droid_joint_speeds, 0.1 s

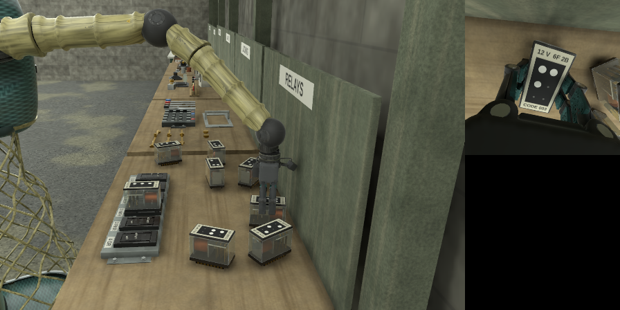R joints 99 26 -39 59 46 -51 -27, 719 -814 928, 0 -1 -100, -61 -79 1, 56. Torso joints 845. Base. Camera 57 -1673 1481, 49 80 -34, 85 -52 1

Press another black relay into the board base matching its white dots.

[0.38, -0.24, -0.11, 0.61, 0.05, 0.15, -0.20, 0.60, -0.001, 0.000, 0.000, 0.00]
